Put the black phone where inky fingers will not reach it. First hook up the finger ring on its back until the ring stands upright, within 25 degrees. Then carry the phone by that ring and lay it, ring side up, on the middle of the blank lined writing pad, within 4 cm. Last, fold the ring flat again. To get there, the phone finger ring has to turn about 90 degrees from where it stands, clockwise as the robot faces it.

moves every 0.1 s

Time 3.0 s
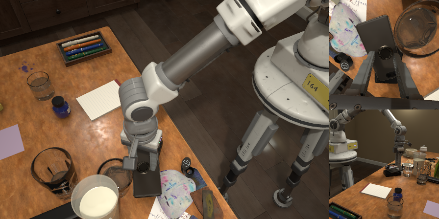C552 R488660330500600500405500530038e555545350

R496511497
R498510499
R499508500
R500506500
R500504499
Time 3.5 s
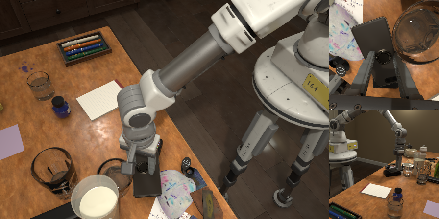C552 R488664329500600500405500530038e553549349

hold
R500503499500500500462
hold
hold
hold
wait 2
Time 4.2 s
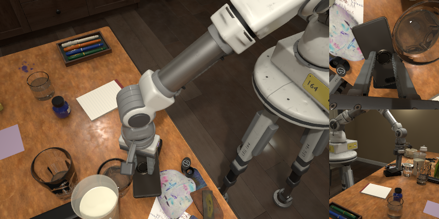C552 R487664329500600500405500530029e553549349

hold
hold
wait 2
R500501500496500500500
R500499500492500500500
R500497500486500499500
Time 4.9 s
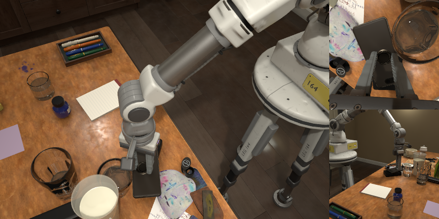C552 R487663329500600494405502530028e552547351

R500495501483500498500
R500494501480500498500
R500494501479500498500
R500495501478500498500
R500495501478500498500
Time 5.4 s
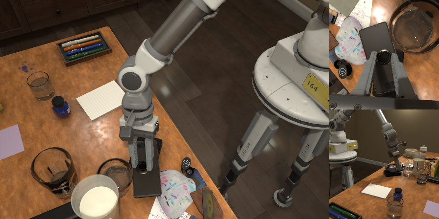C552 R488661329503592462405515527028e544542370

R500496501478500498500
R500496501479500498500
R500497502479500498500
R500496502479500498500
R500497503478500498500
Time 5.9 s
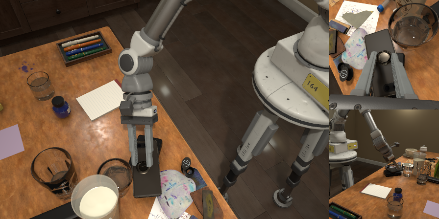C552 R488660330506574433406526521028e535546391

R500497502478500499500
R500498502478500499500
R500498502479500498500
R500498502478500498500
R500498503478500498500
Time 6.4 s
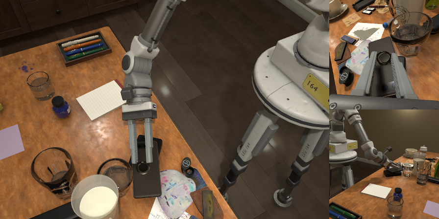C552 R487659331507546412406534510028e528558408

R500498503478500498500
R500500503480500498500
R500501503483500499500
R500501502488500499510
R500501501493500500508
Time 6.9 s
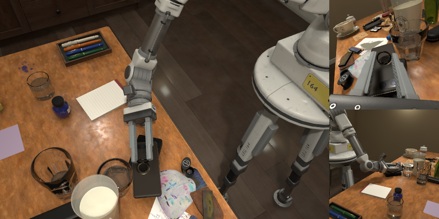C552 R487658332508520402407538500037e524575419

hold
hold
R500500500
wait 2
R500500497
R501501494500500500464
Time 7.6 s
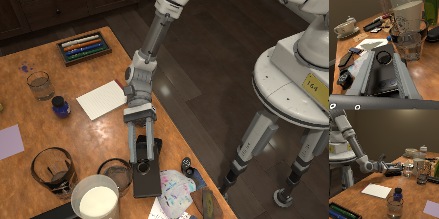C552 R487659332508519402407537500036e524576419

R501501494
hold
R500501499
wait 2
R500499499503500500500
R501497499506500500500
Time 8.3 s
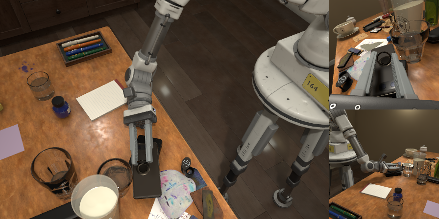C552 R487659330508521403407537500028e523576419

R501494498511500501500
R502491498515500501500
R502488498518500501500
R503487498520500501500
R502487498521500502500
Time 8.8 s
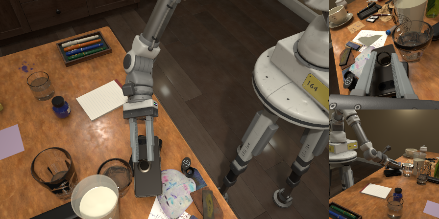C552 R488654330507546411407534510028e528559411

R502487498522500502500
R502488499522500502500
R502487500521500502500
R500484502520500502500
R498482504518501501500
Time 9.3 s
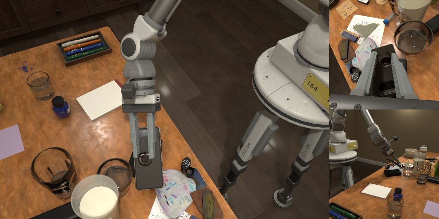C552 R489648330505573432406526520028e538540396

R494481510514503501500
R488482518509507500500
R479487529504512500500
R472492537502517500500
R469497542500520500500
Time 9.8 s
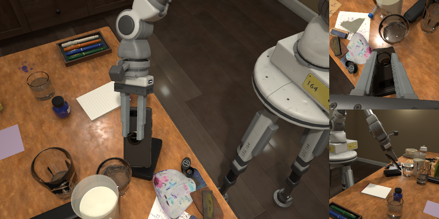C552 R481642341494580441411522539028e545532392

R470499541499521500500
R473501538499521500500
R474501537500522500500
R474501536500522500500
R474502536500522500500
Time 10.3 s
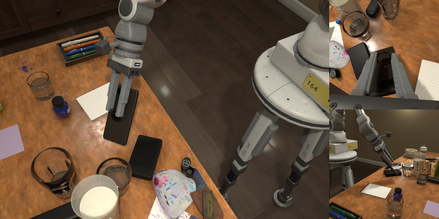C552 R468642359474580445429523567028e545532399

R474503536500521500500
R474503538500521500500
R471504542500521500500
R470506546500521501500
R470510546499519502500
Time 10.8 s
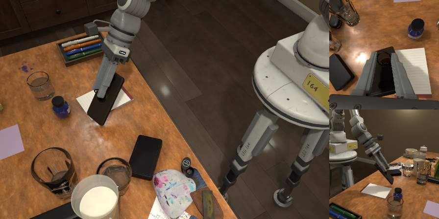C552 R455645378457580457456523587028e543534403

R473513545498517503500
R480517535495512506500e489517537
R490519524493507509500
R500520514490503512500e495521552
R505519508488501514500
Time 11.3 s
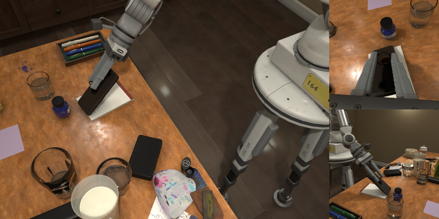C552 R448653391442569456466528590028e539541419

R507518506487500516500
R508516506488500518500
R508516507488500518500
R508516506488500517500
R506514506489500514500
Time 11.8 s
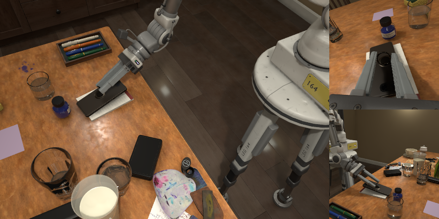C552 R452661394427541445457535583028e535556434

R505512504492500512500
R503508502495500507500
R502505501
R500502500
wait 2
R500501500500500499510
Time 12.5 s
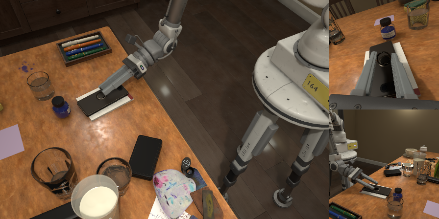C552 R453663394424530443454536581028e533565439

R500500500
R500498500
R501498500
R503496502502500497500
R505494504505500493500
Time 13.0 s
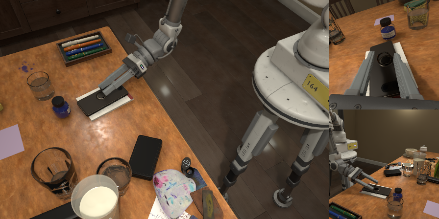C552 R453663395424532443455536581038e533564438

R506491503509500488500
R505492501512500484462
R502494499513500482500
R499497498514499481500
R497500498514500481500
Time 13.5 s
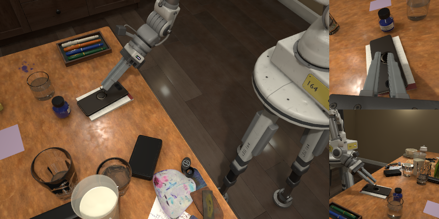C552 R455660395435559451463531587006e538548430

R496500497514500482500
R495501497513500482500e497487459
R493503497513500483500e491493439
R494505495513500482500
R494506495514501482500
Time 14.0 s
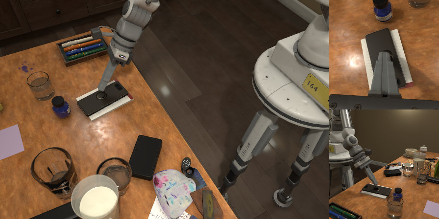C552 R452661393456583466469521593000e536543408

R495507496514501481500
R495509496514501481500
R496510497514501481500
R497511498514501482500
R499511499513501485500
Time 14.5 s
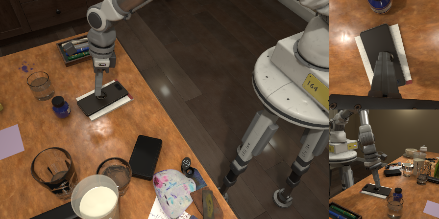C552 R450665392483598487474509596000e531556383

R500511499510500488500
R500508500505500493500
R500504500502500497500
hold
hold
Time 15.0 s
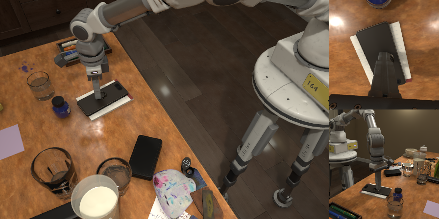C552 R450667392494600496475502597000e528565379

R500493500
R500483500499500500540
R499467500499500500540
R500457500500500500540
R500453500500500500540
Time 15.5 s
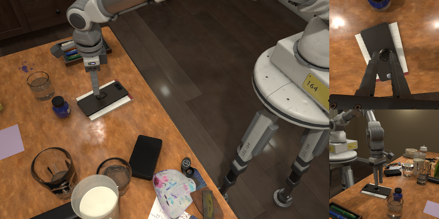C552 R450657392494600496475503597028e530559379

R500456500500500500540
R500466501500500500538
R500477500
R500488500
hold
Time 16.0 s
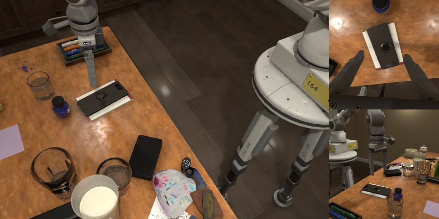C552 R450643392494600496475503597080e534552379

hold
hold
hold
hold
hold
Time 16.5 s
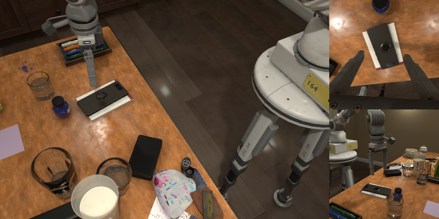C552 R450643392494600496475503597080e533552380

hold
hold
hold
hold
hold
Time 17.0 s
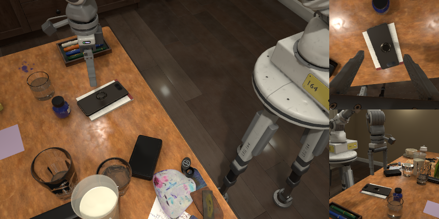C552 R450643392494600496475503597080e533552380

done
